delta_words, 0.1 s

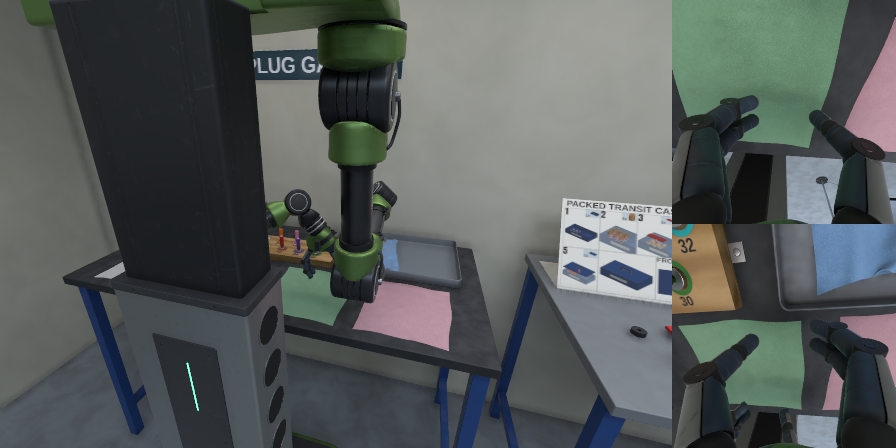R 54 498 953, -9 99 7, 96 11 -27, 56, tips 0 -37 146, 12 36 147, -12 36 147. L -37 500 823, 1 100 4, 96 0 -28, 56, tips 0 37 145, 12 -36 146, -12 -36 147. Base. Camera 577, 0 38 93, 100 -1 0

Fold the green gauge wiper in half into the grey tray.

R left 49 down 15 near 6 tipnear 2 tipright 2 open 1t500500500i500500500m500500500 L left 37 down 12 near 30 tipnear 1 tipleft 1 open 1t500500500m500500500 B500500500
